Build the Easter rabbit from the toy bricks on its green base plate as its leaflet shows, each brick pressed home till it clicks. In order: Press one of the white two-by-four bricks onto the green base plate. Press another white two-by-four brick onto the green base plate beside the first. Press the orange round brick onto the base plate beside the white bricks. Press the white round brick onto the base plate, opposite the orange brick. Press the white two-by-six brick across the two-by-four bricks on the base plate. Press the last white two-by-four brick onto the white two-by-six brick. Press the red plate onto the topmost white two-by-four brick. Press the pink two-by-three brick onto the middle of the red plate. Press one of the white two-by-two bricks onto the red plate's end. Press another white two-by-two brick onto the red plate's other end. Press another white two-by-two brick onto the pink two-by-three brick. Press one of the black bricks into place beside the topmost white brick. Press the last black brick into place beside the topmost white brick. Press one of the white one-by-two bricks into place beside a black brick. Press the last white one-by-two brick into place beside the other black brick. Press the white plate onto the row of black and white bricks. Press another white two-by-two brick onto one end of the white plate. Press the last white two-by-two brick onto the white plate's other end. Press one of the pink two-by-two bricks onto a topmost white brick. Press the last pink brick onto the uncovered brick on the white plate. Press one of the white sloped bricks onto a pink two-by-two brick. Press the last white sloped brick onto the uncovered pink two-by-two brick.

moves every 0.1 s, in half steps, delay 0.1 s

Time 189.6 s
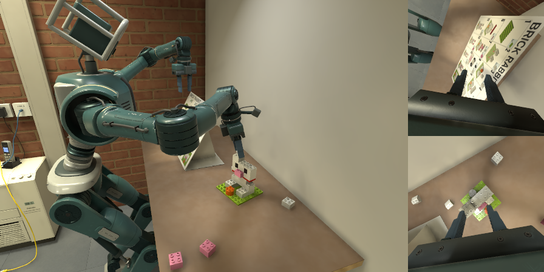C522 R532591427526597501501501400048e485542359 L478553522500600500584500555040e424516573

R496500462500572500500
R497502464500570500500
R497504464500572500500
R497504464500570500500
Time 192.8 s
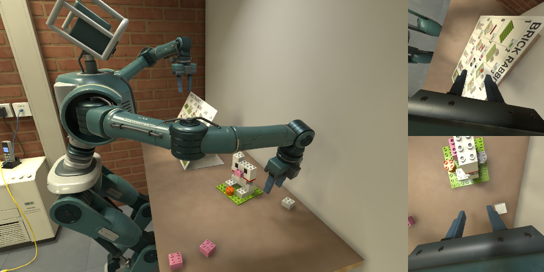C522 R557608398488597522589500546048e490550368 L478553522500600500584500555040e424516573

R532514510502570500500
R534514510502570500500
R532514510500570500500
R532514510500572500500
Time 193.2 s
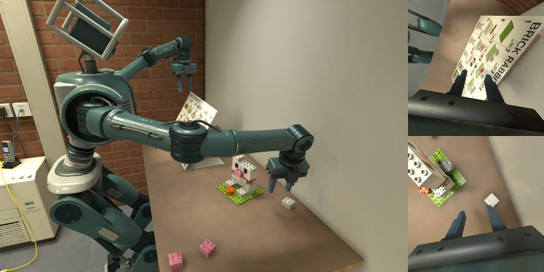C522 R562611400499597526600500503048e490552368 L478553522500600500584500555040e424516573

R532516510500572500500
R531516509500572500500
R527518510500570500500
R523516509500562500500
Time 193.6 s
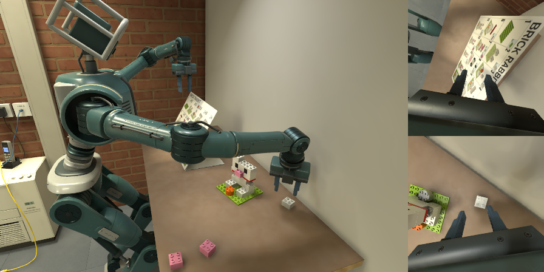C522 R569614402512597523588500453048e491552369 L478553522500600500584500555040e424516573

R520514507500552500500
R516512504500540500500
R511512503500530500500
R507512504502516500500
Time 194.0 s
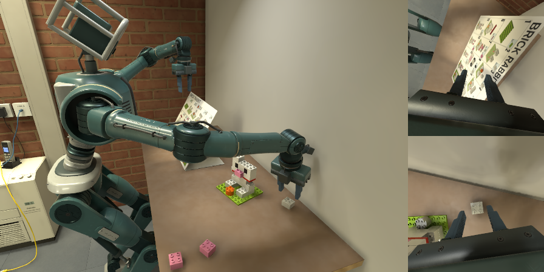C522 R573617403519597517566500425048e492553371 L478553522500600500584500555040e424516573

R505510503
R502508501
hold
hold
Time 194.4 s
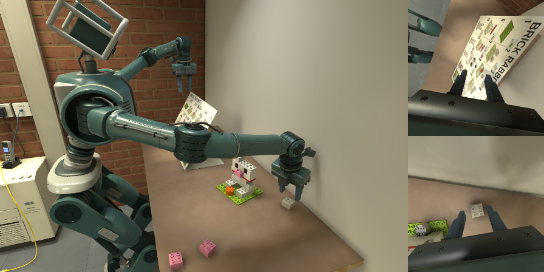C522 R574619404520596517563500422048e492554372 L478553522500600500584500555040e424516573

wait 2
R499514496498500500500
R497526495498502500500
R497536497
R500534500
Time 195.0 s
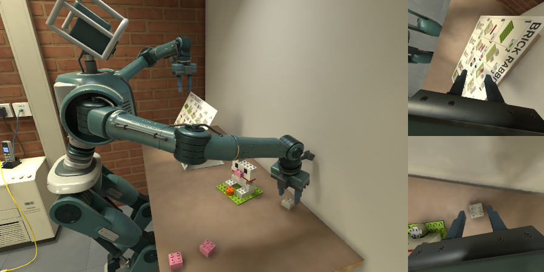C522 R573623403520597516562500422048e492555372 L478553522500600500584500555040e424516573

R500526502
R500514502500500500472
R502504500
hold
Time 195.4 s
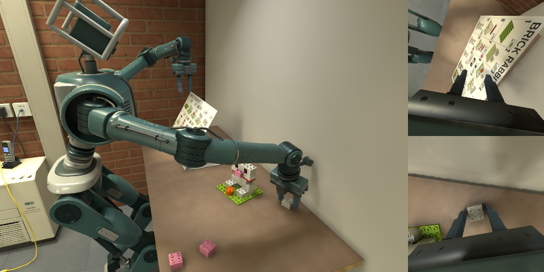C522 R573628403520597516562500421038e492558374 L478553522500600500584500555040e424516573

hold
hold
hold
R500498500500498500500
R498490499500492500500
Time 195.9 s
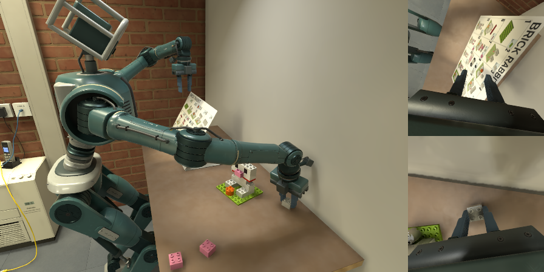C522 R573628403520597516562500422030e492558374 L478553522500600500584500555040e424516573

R498480499500486500500
R493478498500472500500
R488482495500456500500
R485486489500444500500
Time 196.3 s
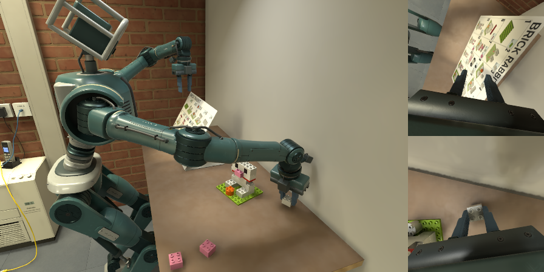C522 R572624403518597519574500432030e492557372 L478553522500600500584500555040e424516573

R480486487500436500500
R478484485500430500500
R478484485500430500500
R476484488500430500500
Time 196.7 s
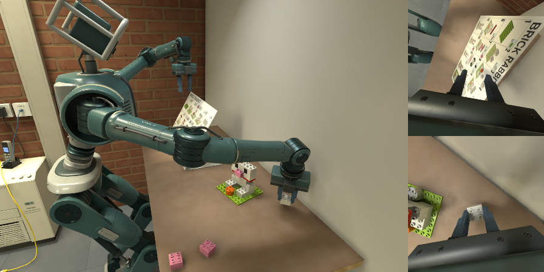C522 R568621400507597525597500474030e492556372 L478553522500600500584500555040e424516573

R474486486500430500500
R475486484500428500500
R475486484500428500500
R476486486500430500500
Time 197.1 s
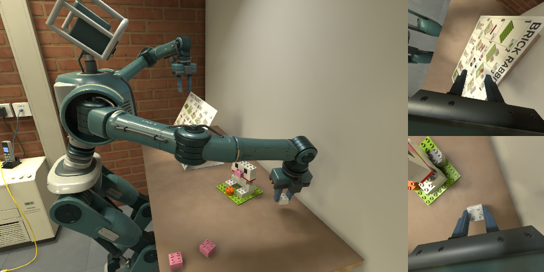C522 R564618397496597525598500518030e492556373 L478553522500600500584500555040e424516573

R475484484498430500500
R475484484498430500500
R476484486500428500500
R476486486500428500500
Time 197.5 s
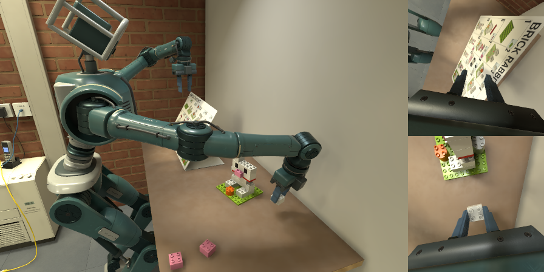C522 R558615394483597519577500564030e493554375 L478553522500600500584500555040e424516573

R475484484500430500500
R475484484500430500500
R476484486500430500500
R476482488500430500500
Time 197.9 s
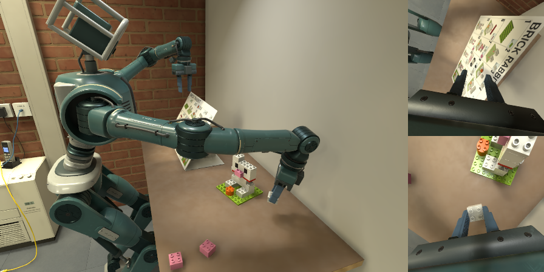C522 R553611390476597509535500594030e493552374 L478553522500600500584500555040e424516573

R477482489500430500500
R477482489500430500500e490480476 Le500500500
R480482493500432500500
R480480495500430500500
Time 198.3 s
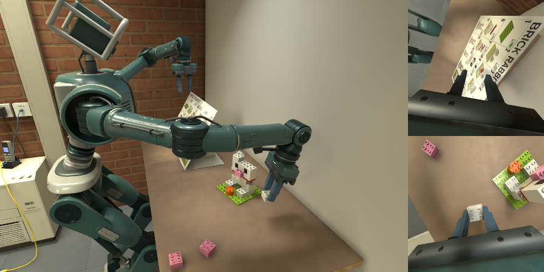C522 R548608388475597495483500599030e491549369 L478553522500600500584500555040e424516573

R481480497498430500500
R482480501499430502500
R482480503500430502500
R485480506500430500500
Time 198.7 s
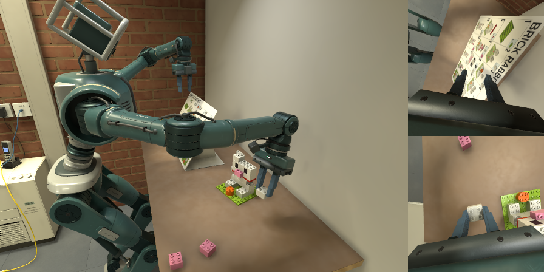C522 R544604387480597483437501578030e488546364 L478553522500600500584500555040e424516573

R485480508500432500500
R489480513500430500500
R489482515500430502500
R492482517500430502500
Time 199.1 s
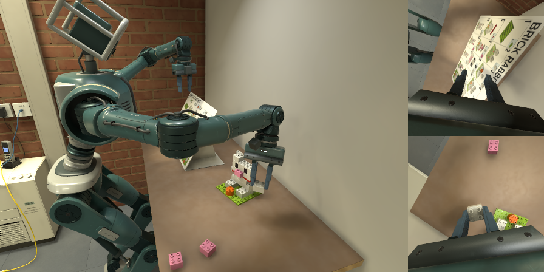C522 R541599389491597475407501536030e485544359 L478553522500600500584500555040e424516573

R495482520500432500500
R496484524500430500500
R496486524500432500500e488488486
R498486525500430500500
